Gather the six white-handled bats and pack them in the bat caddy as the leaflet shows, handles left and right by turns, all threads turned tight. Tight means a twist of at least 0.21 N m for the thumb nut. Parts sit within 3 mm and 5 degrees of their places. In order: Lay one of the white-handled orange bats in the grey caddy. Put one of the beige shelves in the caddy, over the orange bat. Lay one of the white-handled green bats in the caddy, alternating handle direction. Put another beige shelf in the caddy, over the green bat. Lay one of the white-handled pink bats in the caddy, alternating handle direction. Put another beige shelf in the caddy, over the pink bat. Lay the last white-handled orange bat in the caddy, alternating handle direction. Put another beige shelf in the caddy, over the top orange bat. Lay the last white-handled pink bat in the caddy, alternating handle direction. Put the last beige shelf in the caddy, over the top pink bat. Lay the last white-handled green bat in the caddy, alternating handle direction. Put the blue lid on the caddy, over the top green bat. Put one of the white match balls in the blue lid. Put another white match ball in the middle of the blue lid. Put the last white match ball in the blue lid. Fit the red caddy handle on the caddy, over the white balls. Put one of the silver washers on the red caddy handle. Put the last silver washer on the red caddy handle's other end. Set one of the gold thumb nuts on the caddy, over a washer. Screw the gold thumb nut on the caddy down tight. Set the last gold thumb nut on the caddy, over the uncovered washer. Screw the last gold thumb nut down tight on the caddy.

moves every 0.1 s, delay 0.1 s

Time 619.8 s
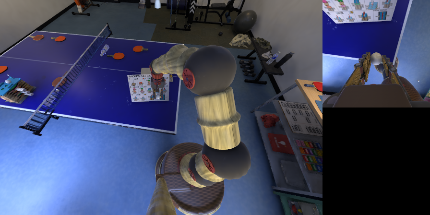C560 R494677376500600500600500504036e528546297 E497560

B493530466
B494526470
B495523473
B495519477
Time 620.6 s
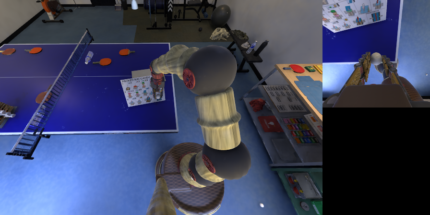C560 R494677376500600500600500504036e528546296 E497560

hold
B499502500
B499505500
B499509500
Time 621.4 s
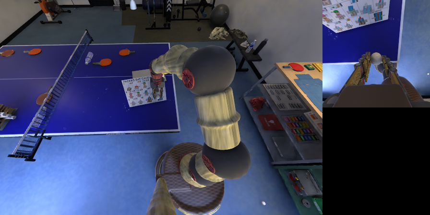C560 R493677375500600500600500504036e527547296 E497560

B497523500
B497526501
B497530501
B497533500
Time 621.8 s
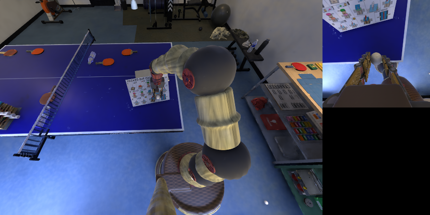C560 R493677375500600500600500504036e527546296 E497560

B496535500
B496537500
B496540500
B495542500
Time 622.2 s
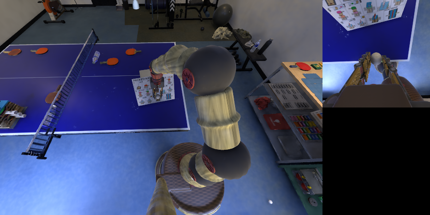C560 R493677375500600500600500504036e527546296 E497560

B495545501
B495547501
B495549500
B495551500
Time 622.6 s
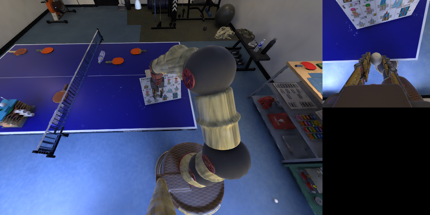C560 R493677375500600500600500504036e527546296 E497560

B494553500
B494554500
R501498498 B494555501
B494557501
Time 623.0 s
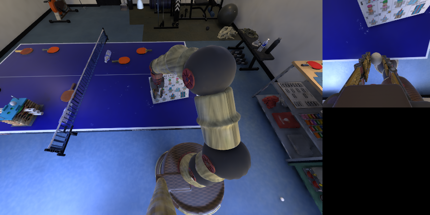C560 R493677375500600500600500504036e527546296 E497560

B494559500
B493560500
B493561500
B494561501
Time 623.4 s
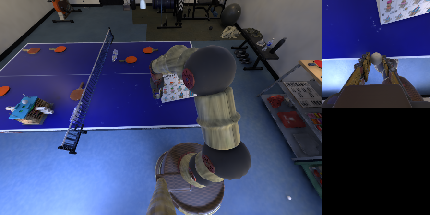C560 R493677375500600500600500504036e527546296 E497560

B494562501
B493563500
B493563500
B493563500
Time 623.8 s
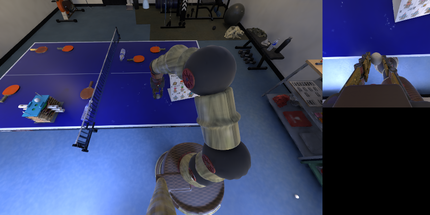C560 R493677375500600500600500504036e527546296 E497560

B493563501
B493563501
B493563500
B493563500
